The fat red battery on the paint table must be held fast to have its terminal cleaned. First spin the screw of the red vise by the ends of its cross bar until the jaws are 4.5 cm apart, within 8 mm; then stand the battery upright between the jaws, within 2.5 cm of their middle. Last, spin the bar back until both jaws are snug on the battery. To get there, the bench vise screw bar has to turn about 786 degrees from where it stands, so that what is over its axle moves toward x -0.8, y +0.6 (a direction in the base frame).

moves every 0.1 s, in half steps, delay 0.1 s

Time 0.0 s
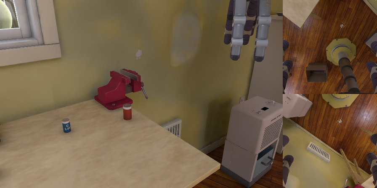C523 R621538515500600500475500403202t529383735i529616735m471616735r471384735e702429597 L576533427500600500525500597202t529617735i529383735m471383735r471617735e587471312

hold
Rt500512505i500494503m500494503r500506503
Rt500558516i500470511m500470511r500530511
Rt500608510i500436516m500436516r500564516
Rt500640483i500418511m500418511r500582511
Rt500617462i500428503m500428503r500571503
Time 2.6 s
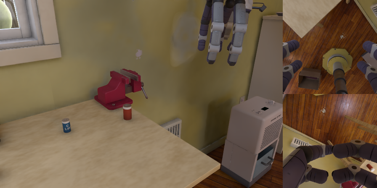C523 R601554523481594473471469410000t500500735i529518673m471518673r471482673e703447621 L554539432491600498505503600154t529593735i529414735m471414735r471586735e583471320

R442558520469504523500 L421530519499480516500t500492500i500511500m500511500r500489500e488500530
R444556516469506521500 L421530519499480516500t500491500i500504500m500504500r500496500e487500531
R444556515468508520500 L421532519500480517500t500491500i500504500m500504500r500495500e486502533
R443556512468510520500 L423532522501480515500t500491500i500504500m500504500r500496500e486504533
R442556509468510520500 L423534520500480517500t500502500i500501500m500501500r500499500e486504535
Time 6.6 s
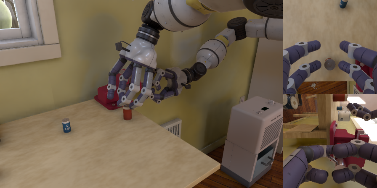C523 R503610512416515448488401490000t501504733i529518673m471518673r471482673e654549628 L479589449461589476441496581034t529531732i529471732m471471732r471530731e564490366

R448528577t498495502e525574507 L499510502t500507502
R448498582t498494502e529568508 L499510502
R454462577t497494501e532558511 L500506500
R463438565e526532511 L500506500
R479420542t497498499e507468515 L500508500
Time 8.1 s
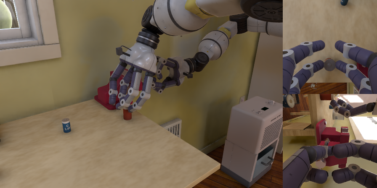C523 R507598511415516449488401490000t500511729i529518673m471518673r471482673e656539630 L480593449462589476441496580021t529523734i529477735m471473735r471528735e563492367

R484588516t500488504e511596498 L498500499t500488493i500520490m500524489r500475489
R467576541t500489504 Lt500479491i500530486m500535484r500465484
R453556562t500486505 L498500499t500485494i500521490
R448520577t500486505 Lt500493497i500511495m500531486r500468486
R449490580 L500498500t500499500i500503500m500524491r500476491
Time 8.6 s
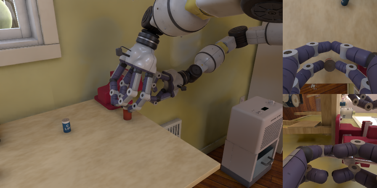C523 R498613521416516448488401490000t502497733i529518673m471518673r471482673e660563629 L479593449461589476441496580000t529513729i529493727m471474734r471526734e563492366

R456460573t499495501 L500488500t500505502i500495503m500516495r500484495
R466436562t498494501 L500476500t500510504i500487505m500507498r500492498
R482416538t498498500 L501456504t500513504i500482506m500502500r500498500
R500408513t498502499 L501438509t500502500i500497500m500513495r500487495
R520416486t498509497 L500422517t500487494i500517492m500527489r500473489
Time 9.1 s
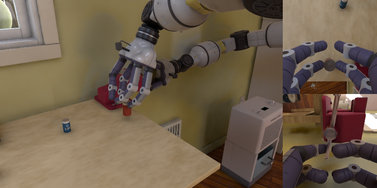C523 R491597531416515448488401491011t500482738i529518673m471518673r471482673e662559632 L479585450461589476441496581021t529525733i529478732m471473734r471527734e564489367

R536424464t499512496e485360512 L499412527t500479491i500528487m500535484r500465484
R549450443t500516495e487382502 L498414542t500485494i500521491
R562476426t501518495 L497418558t500493497i500511495m500533486r500467486
R564508414t501519495 L497430569t500499500i500503499m500525490r500475490
R558538418 L495448581t500504502i500496502m500517494r500483494
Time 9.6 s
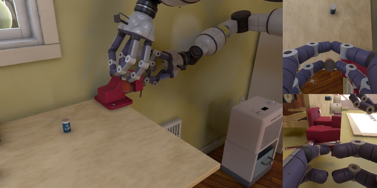C523 R503587519415515450489401490000t499498734i529518673m471518673r471482673e659533633 L478562464463590476441497580000t529513729i529493727m471474734r471526734e568482381

R535568440t501505498e479526482 L492464590t500510503i500488505m500509497r500491497
R519588469t501501499 L491478594t500513504i500482506m500502499r500498499
R502594494t501499500 L493488599t500504502i500493503m500510497r500490497
R485590520t500494502e511594499 L493492601t500490496i500513494m500524491r500476491
R469572542t500492503e518586502 L491504594t500479491i500528487m500535485r500465485
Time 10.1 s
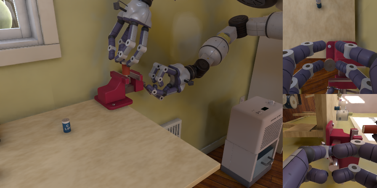C523 R507607513415515449488401490000t502513727i529518673m471518673r471482673e657547630 L477556489464590476440498580012t529520731i529483731m471473734r471527734e574489413

R460552554t500489505 L489510581t500484493i500523489
R465532553t499487506 L492512561t500492497i500512495r500467486
R474514544t499489505 L495508539t500499500i500503499m500525490r500475490
R487502525t498491504 L494500517t500504502i500495502m500518494r500483494
R495500513t498494503 L496498505t500510503i500488505m500509497r500491497
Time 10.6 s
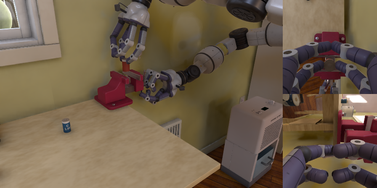C523 R499614523416516448488401490000t502499733i529518673m471518673r471482673e661563630 L475558503463589475440497580000t529515729i529492727m471474734r471526734e582498434

Rt498497502 Lt500513505i500482507m500502500r500498500
Rt499498502 Lt500504502i500494503m500510497r500490497
Rt499500501 L499498502t500490496i500513494m500524490r500476490
Rt499502500 Lt500479491i500528487m500535484r500465484
R500500500t499503499 L501502503t500484493
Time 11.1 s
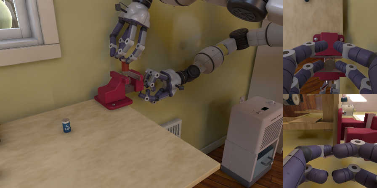C523 R499614524416516448488401490000t500496736i529518673m471518673r471482673e661563631 L475558503461589475441496580000t529514728i529492726m471474734r471526734e582498433

R503500499t499504498 L501512503t500493497i500511495m500532486r500468486
R504500495t500504498 L501522503t500499499i500502499m500525490r500476490
R508498490t500502499 L499538502t500505501i500495502m500517494r500484494
R512498483 L500548500t500510503i500487505m500508497r500492497
R516500478t500501500e486468497 L500552500t500513505i500482507m500502500r500498500
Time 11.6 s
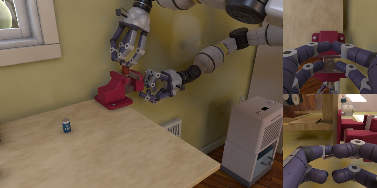C523 R501614521416515448488401490000t499499735i529518673m471518673r471482673e661560631 L475567504461589475441497580005t529518730i529488728m471474734r471527734e580500432

R517492474t501501500e486466497 L500546500t500503502i500495502m500512496r500488496
R521486471e486462497 L500540500t500488496i500515494m500525490r500475490
R523480470 L502530501t500479492i500528487m500535485r500465485
R521472469 L500520500i500522490m500534485
R518464472 L500512500t500493496i500511494m500532486r500468486
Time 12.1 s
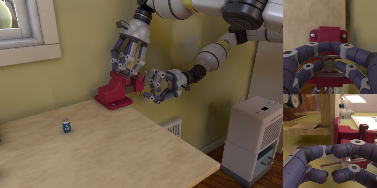C523 R506610514415515449488401491000t500500735i529518673m471518673r471482673e657550630 L475577504461589475441497580000t529513728i529492726m471474734r471526733e577504429

R514456479 L500506500t500503500i500498500m500519492r500481492
R512454485e492446499 Lt500516505i500481507m500502499r500498499
R505454491 L502502501t500522506i500472508m500493501r500507501
R499458497 Lm500492501r500507501
R497464503 L500502500t500508502i500488503m500492501r500507501
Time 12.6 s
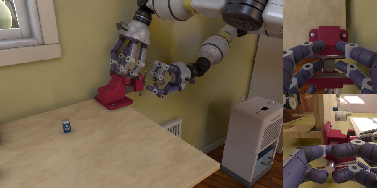C523 R509598511416515449488401491000t500500735i529518673m471518673r471482673e656538630 L475578504461589476441496580039t529534734i529469734m471469734r471532734e577504429

R495468507 L500498500t500501500m500497500r500503500
R495476507 L500490500i500498501
R494484504 L500474500t500499500m500501500r500499500
R496490505 L500452500
R499492504 L500438500t500499500i500501499
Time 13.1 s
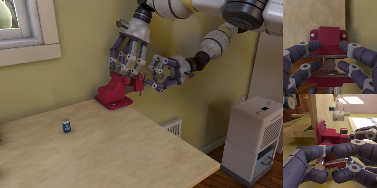C523 R508592512416516448487401490000t500500735i529518673m471518673r471482673e657534631 L475572504461589476441496580044t529534734i529465735m471466734r471534734e578502430

R499496502e498490499 L500434500t500499500i500501500e511488510
Re497492497 L500442500e519480517
L499462497
L502478501
L499492502
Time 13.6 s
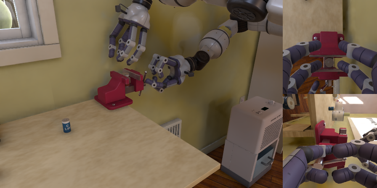C523 R508592512416515448488401490000t500500735i529518673m471518673r471482673e657533631 L475559504462589476441496581042t529534734i529466735m471466734r471534734e582497433

L498498499
hold
hold
R495492507 L501490496t500510500i500490500m500490500r500510500
R490480516 L505480493t500522500i500478500m500478500r500522500
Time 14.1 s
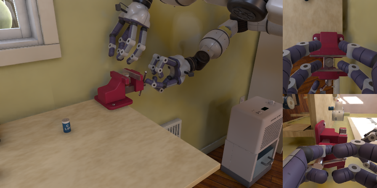C523 R507591513416515449488401490000t500500735i529518673m471518673r471482673e657533631 L475558503461589476441496580046t529536734i529464735m471465734r471536735e582497433

R476470532 L516472478t500531500i500468500m500468500r500532500
R465468547 L528468461t500535500i500464500m500464500r500536500
R452482560 L535474447t500534500i500463500m500462500r500537500
R443502573t498501499e514562509 L541482442t500525499i500471499m500471499r500529499
R448534571 L542490445t500517500m500483499r500517499
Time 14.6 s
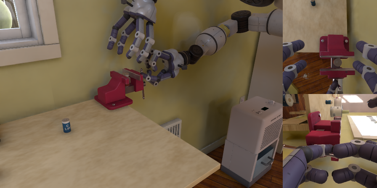C523 R497587524416517448487401490000t502501735i529518673m471518673r471482673e660538633 L483551493459588476441495581150t529587735i529412735m471412735r471588735e576483411

R458558561t497500499 L540492446
R473580541t497496500 L537494447
R488594517t497493502 L535498449t500499500
R507594486t498494502e511592481 L528502457t500499500
R523584459t499493503e503544486 L516500472
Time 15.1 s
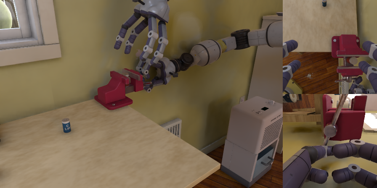C523 R492605533416517448487401489000t499507731i529518673m471518673r471482673e664567632 L493550480459588477442494581163t529595735i529406734m471406734r471594734e573475391

R537562435t499492504e486494491 L510500484
R548538421t500491504e474454495
R549504420t501492503
R548474421t501490503
R538444439t501492502 L501500498500500500500
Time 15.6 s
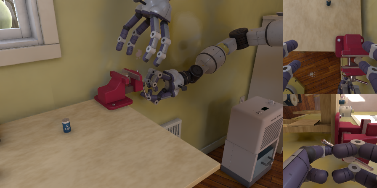C523 R504610515415514449489401491000t499496736i529518673m471518673r471482673e659557630 L494550478461589476441496580164t529595735i529406734m471406734r471594734e573475390

R526424460t501493501e478392501
R507412486t501499499e490400505
R489408507t502506497e498416506
R471420534t502513496
R454434558t501516495
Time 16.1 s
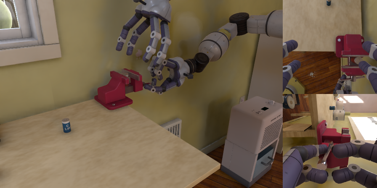C523 R506591513416516448487401490008t502485738i529518673m471518673r471482673e657536631 L495550478461589476441496580164t529595735i529406734m471406734r471594734e573475389

R438460574t499516495 L500500500
R424488584t497517494
R440528576t497515494
R459560564t496506496
R476582540t496501498 L500500500
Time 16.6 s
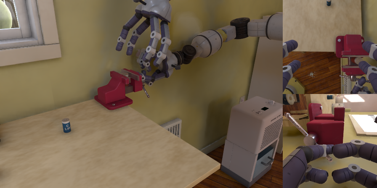C523 R492591530417517447486401490000t502509731i529518673m471518673r471482673e661551633 L495550478461589476441496581164t529595735i529406734m471406734r471594734e573474389

R488598517t497498500
R507596486t499494502 L498502499
R525588458t500488505e506562483
R537564435t500485506e493510491
R547538419t500482507e480470495
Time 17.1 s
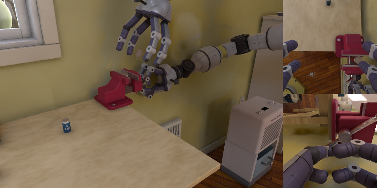C523 R495611527416515448488401491000t500510729i529518673m471518673r471482673e664571630 L495550478461589476441496581164t529595735i529406734m471406734r471594734e573475389

R550506416t499485506e467432497
R550476418t500486505e466408501
R538446439t500492503
R526424462t500493502 L500500500
R506414489t500497501e487402506
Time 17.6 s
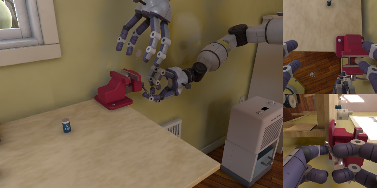C523 R506602510415514450488401491008t499484738i529518673m471518673r471482673e657551630 L494550478461589476441496580164t529595735i529406734m471406734r471594734e573475389

R488410511
R471424534t501504499
R458440555
R446458564t499508497
R439476566t497514495
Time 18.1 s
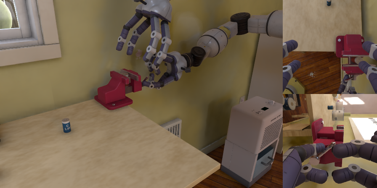C523 R502587516418518446484402490017t505475742i529518673m471518673r471482673e659538633 L495550477461589476441496581164t529595735i529406734m471406734r471594734e573475389

R441492560t496517494 L497502501
R462506544t496516494
R486510523t496510495
Rt498505498
R497504503t498505498
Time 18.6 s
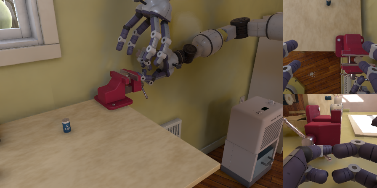C523 R494586525416516448487401490000t499498733i529518673m471518673r471482673e660545633 L495550478461589476441496581164t529595735i529406734m471406734r471594734e573475389

Rt499506499 L498502499
Rt500504499
R499502502t501497502
R496502505t501497502 L500500500
R495504507t501495502
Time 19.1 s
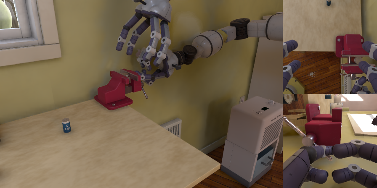C523 R493587526416515448488401490000t500503733i529518673m471518673r471482673e660547633 L495550478461589476441496580164t529595735i529406734m471406734r471594734e573475389

R493508508t500496501
R492510510t500496502
R492510512
R492510512t499495503
R492512512t498493503
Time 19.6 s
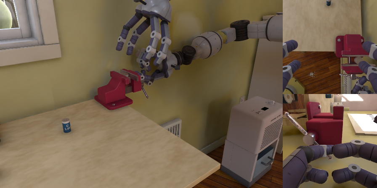C523 R492588527416516448488401490000t502504733i529518673m471518673r471482673e660549633 L495550478461589476441496581164t529595735i529406734m471406734r471594734e573475389

R490512511t498492503
R489514513t497490503
R488516515t497489504
R486518516t496487504 L498502499
R498500499500500500500 L497502501
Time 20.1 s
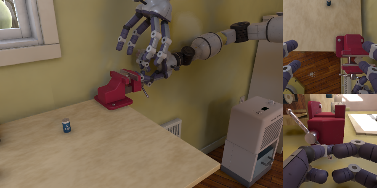C523 R492589528416516448488401491000t502508732i529518673m471518673r471482673e661552632 L495550477461589476441496581164t529595735i529406734m471406734r471594734e573475389

Rt495486504
Rt496493502
Rt498487503
R496508505
hold
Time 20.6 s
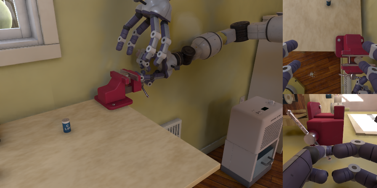C523 R493588527416515447488401491000t499503733i529518673m471518673r471482673e661551633 L495550478461589476441496581164t529595735i529406734m471406734r471594734e573475389

R501504503t499488503
R510500497t500488503
R531494502t500490503
R557490520t500487503
R574490538t500496502
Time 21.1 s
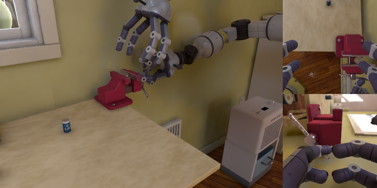C523 R499586529416515448488401491003t499490736i529518673m471518673r471482673e665546637 L494550478461589476441496581164t529595735i529406734m471406734r471594734e573475389

R577494548t501505500
R563498545t501510499
R539498528t501508498
R521500514t500506498
hold
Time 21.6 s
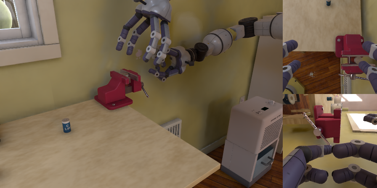C523 R513586538416516448488401490000t500498735i529518673m471518673r471482673e679546646 L494550478461589476441496581164t529595735i529406734m471406734r471594734e573475389

hold
hold
hold
Rt502494503i500501506m500501506r500499506
Rt507466510i500515533m500515533r500485533
